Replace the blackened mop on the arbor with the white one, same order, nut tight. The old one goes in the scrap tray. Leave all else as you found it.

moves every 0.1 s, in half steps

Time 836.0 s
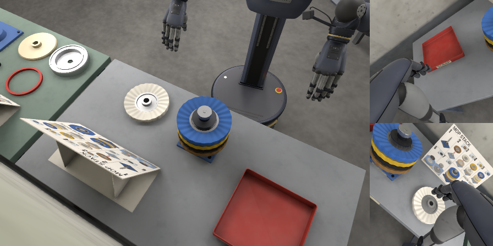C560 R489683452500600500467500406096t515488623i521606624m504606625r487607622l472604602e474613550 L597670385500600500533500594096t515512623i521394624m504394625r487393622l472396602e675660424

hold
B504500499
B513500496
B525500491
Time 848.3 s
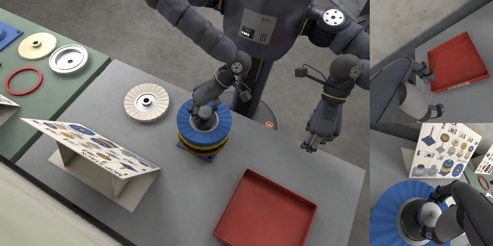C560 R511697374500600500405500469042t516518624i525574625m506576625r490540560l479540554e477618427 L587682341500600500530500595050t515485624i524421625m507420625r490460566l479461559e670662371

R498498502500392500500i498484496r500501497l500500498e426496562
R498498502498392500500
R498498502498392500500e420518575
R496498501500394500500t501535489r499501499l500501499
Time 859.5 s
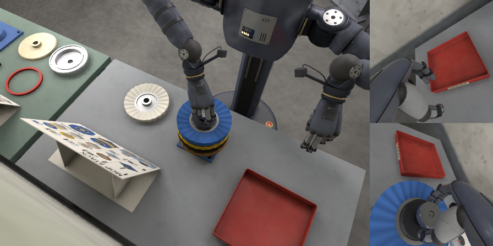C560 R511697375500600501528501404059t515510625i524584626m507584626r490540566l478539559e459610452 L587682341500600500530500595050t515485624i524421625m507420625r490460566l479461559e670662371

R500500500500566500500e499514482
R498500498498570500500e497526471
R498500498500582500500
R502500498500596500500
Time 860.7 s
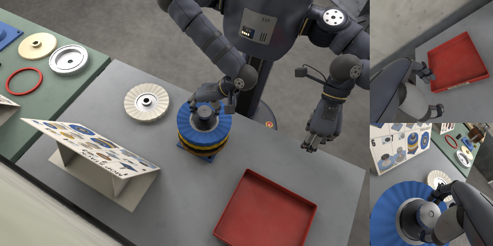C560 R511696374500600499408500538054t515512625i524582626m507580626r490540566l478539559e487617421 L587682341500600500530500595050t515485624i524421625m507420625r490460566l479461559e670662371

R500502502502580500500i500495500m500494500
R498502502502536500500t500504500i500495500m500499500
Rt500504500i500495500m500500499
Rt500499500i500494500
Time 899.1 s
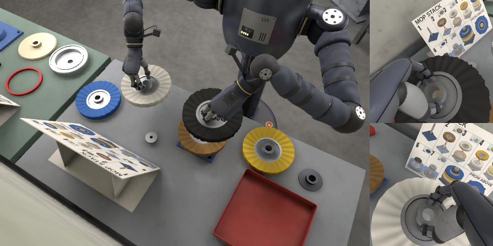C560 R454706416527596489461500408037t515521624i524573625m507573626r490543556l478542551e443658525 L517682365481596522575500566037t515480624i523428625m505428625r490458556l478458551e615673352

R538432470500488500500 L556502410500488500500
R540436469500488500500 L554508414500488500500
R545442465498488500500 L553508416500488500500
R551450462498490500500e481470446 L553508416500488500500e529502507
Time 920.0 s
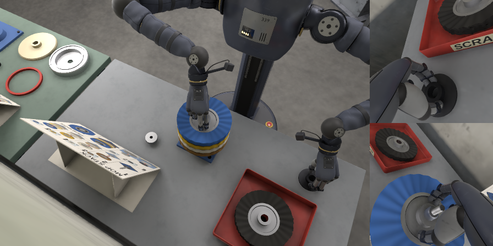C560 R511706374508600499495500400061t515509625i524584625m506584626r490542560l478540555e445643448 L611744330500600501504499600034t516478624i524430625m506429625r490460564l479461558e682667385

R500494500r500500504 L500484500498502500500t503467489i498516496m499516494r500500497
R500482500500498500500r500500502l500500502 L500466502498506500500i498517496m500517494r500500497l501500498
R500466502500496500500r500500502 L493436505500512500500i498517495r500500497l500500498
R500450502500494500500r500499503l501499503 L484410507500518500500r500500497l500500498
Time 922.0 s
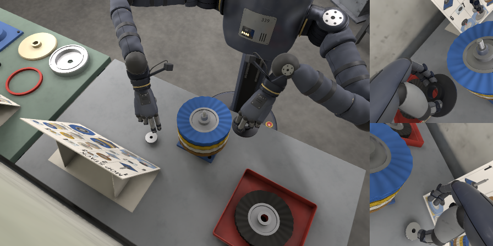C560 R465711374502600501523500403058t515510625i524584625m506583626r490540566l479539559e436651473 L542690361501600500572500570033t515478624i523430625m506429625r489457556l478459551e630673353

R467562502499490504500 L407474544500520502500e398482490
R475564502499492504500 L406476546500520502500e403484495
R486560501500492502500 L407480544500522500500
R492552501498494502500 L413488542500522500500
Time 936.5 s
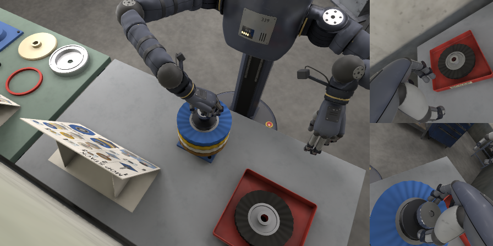C560 R511696374500600500600500502059t515510625i523584626m507584626r490540566l479539560e450649440 L589681340500600500528500596057t515489624i524418625m506417626r490460566l479460559e672661372

R502502500500390500500
R502500500500390502500t500501500i500499500m499498500e570506423
R500500500499392504500t500504500i500495500m499494500
R500500500499394504500e574486438
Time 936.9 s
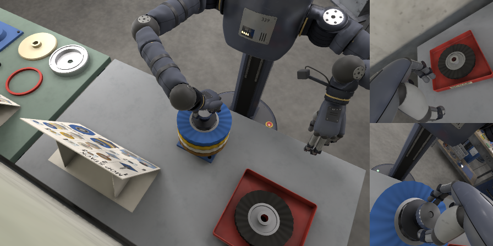C560 R511696374501600499566499575056t515511625i523582626m506581626r490540566l479539560e464651424 L589681340500600500528500596057t515489624i524418625m506417626r490460566l479460559e672661372

R500500500501424504500t500504500i500495500m500494500e553478463
R498498500501468504500t500504500i500495500m500494500
Rt500504500i500495500m500494500
Rt500499500i500498500m500499499
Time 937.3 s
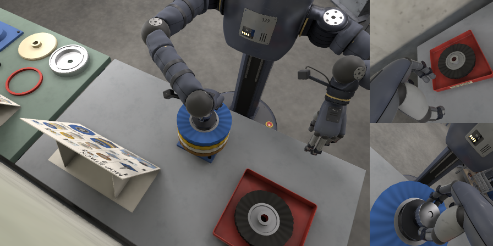C560 R512696375501600500537499593047t515514625i523576626m506575626r490540566l479539560e471648419 L589681340500600500528500596057t515489624i524418625m506417626r490460566l479460559e671661372

Rt501510499i500495499m500495498r500500499l500500499
R498502498500532502500t502523495i499490498m500489496r500500497l500500497
R498502500500578502500t503535490i499484496m500483494l501500497e451502538
R498500502498602500500i498483496m500482494r500500497
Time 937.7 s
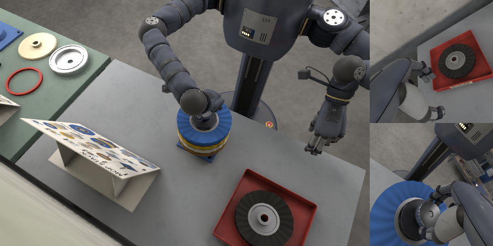C560 R512696374499600500561500579043t515517624i524575625m506574625r490540563l479539557e466649422 L589681339500600500528500596057t515489624i524418625m506417626r490460566l479460559e672661372

R498500502498608500500t503534490i498481496m500481494r500500497l501501498e427496570
R498500502500610500500t505534490l501500498
R498500502500610500500r500500497l500500498e437482580
R498500502498610500500l500500498
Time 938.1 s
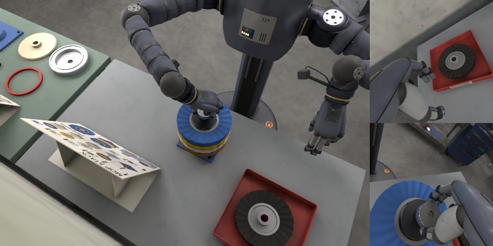C560 R511696374499600501600501509043t513517624i524575625m507574625r490540560l479540555e452647438 L589681339500600500528500596057t515489624i524418625m506417626r490460566l479460559e672661372

R498500502498610500500m499481494r500501497l500500498e457458580
R497500504498598498500e479438563
R499500504498584500500t506534490r500501498l500501498
R500500502500576500500e513418531
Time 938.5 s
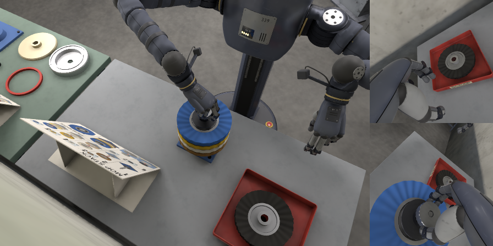C560 R511696374500600500579500439043t514517624i524575625m506574625r490541558l479540552e446635451 L589681340500600500528500596057t515489624i524418625m506417626r490460566l479460559e672661372

R500500502500570500500
R501500504500564502500r499501499l500501499
R501500504500560502500e539432497
R503502505502560500500e522468492
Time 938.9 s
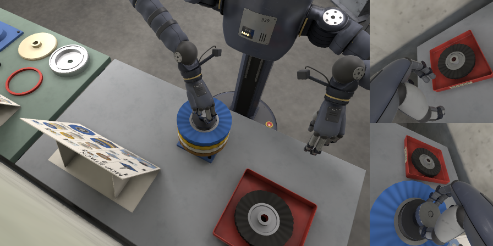C560 R511696374500600500540500408043t515517624i524575625m506574625r490542556l478541551e453618453 L589681339500600500528500596057t515489624i524418625m506417626r490460566l479460559e671661372

R503502505502566500500e505506481
R501502504500574502500e499528469
R502502502500582502500
R504502503500596502500
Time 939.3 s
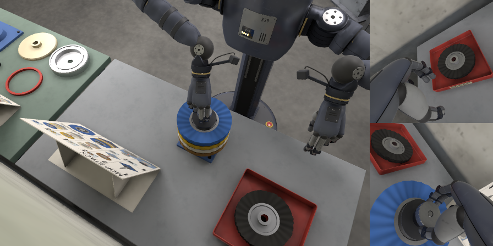C560 R511697374501600500485500401043t516517624i524575625m506574625r490542556l478542551e455620447 L589681340500600500528500596057t515489624i524418625m506417626r490460566l479460559e672661372

R504502503502606502500
R504502501502608502500
R504502501502608502500e582488427
R502502500502610500500
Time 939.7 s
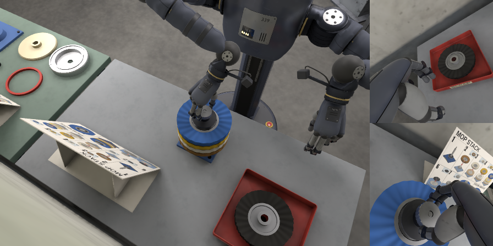C560 R511697375501600500418500443043t516517624i524575625m506574625r490542556l478542551e470617432 L589681340500600500528500596057t515489624i524418625m506417626r490460566l479460559e671661372

R502502498502610500500e571510442
R502502498502608502500e568508451
R502502498502608502500t502522496i499488498m500489497
R502502498500610500500t501504500i500498500m500498500e541526463
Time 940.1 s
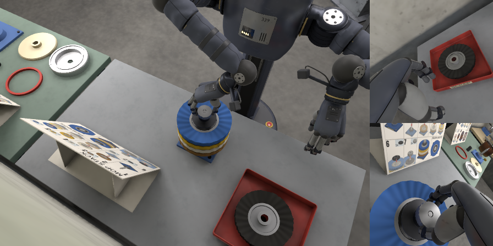C560 R511697375500600500402500522043t515517624i524575626m506574625r490542556l478542551e484619421 L589681340500600500528500596057t515489624i524418625m506417626r490460566l479460559e671661372

R500502498500592500500t500499500i500501500m500501500e519532473
R500502498502550500500t501498500i500503500m500502500
Rt501497500i500504500m500503500
Rt501494500i500506500m500505500r500499501l500499501
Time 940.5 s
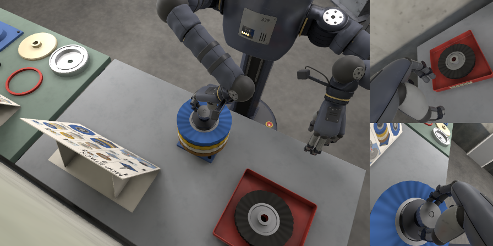C560 R511697374500600500421500561049t515513625i524578626m506577626r490542556l478542551e487624418 L589681340500600500528500596057t515489624i524418625m506417626r490460566l479460559e672661372

Rt500494500m500508500r500497503
Rt500497500m500505500r500499506l501498505
R500500500500482500500t500500499r500500505l501499504e501488506
R500500500500440500500t500501500i499501500r500500504
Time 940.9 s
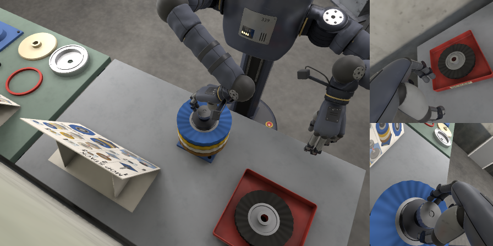C560 R511697374500600500417500556059t515509624i524583626m506584626r490540562l479539555e487623418 L589681340500600500528500596057t515489624i524418625m506417626r490460566l479460559e672661372

R500498502500406500500t500501500l501499503e481466529
R500498502498394500500r500500502
R500498502498392500500r500500502
R500498500500392500500r500500502l500500502e445480549
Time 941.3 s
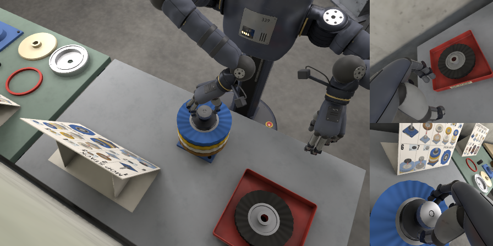C560 R511697374500600500402500483059t515510624i523584626m506584626r490540564l479538558e479617426 L589681340500600500528500596057t515489624i524418625m506417626r490460566l479460559e672661372

R498500500500392500500
R500500502500392500500e426500564
R500500502500392500500
R498500502500392500500e420522573
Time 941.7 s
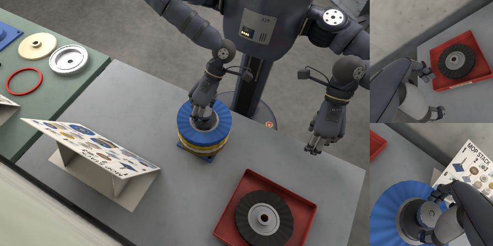C560 R511697374499600500447500415059t515510624i523584626m506584626r490540566l479539559e464617439 L589681340500600500528500596057t515489624i524418625m506417626r490460566l479460559e672661372

R498500502500398498500
R498500500500412498500
R498500498500422498500e462524542
R498500498500428498500
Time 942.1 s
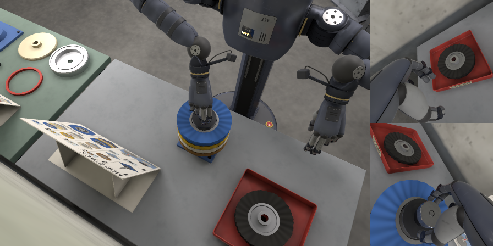C560 R511697375499600501515501401059t515510624i523584626m506584626r490540566l479539559e452622451 L589681340500600500528500596057t515489624i524418625m506417626r490460566l479460559e672661372

R498500498498432498500
R498500498498434498500
R498500500500434500500e474568499
R498500500500430500500
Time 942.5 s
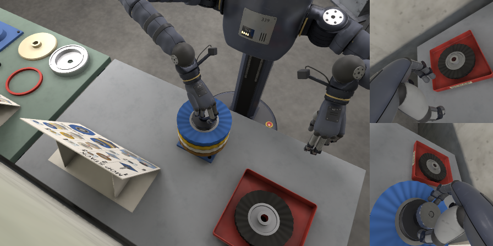C560 R511697374500600500561500421059t515510624i523584626m506584626r490540566l479539559e446632453 L589681340500600500528500596057t515489624i524418625m506417626r490460566l479460559e672661372

R498502500500426500500
R500500500500422500500
R502500500500410500500
R500500500500400500500e532536435
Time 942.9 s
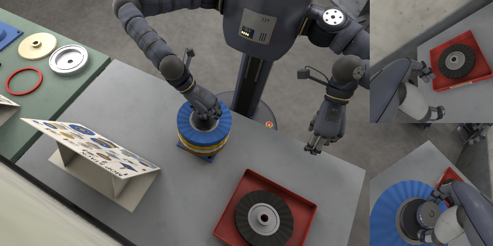C560 R511696375500600500596500471059t515510624i523584626m506584626r490540566l479539559e446646446 L589681340500600500528500596057t515489624i524418625m506417626r490460566l479460559e672661372

R500502498500394500500
R500500498500392500500
R502502500500390502500e567508420
R500500500500390502500t500505500i500496500m500495500
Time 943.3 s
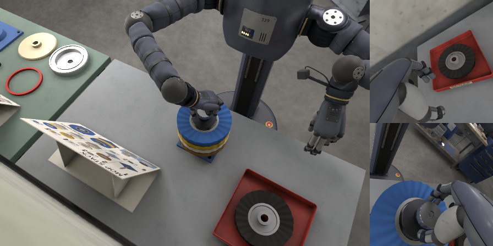C560 R511697374501600500592499540059t515510624i523584626m506584626r490540566l479539559e458651429 L589681340500600500528500596057t515489624i524418625m506417626r490460566l479460559e671661372

R500500500499392504500e575490432
R500500500499402504500t500505500i500496500m500494500e568472447
R500498500501442504500t500504500i500495500m500494500
R498498500501480504500t500504500i500495500m500494500
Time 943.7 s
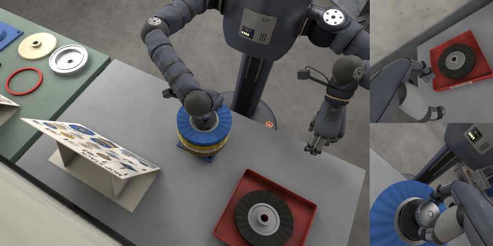C560 R512696374501600500538499592049t516514624i523579626m506577626r490540566l479539559e471648419 L589681339500600500528500596057t515489624i524418625m506417626r490460566l479460559e671661372

Rt499499500i500494500m500499500
Rt500507499i500496499m500496498
R498502500500512502500t501520496i499491498m500489496r500501498l500501498
R500502500498552500500t503533492i499486497m500483495r500500497l501500497e468496523
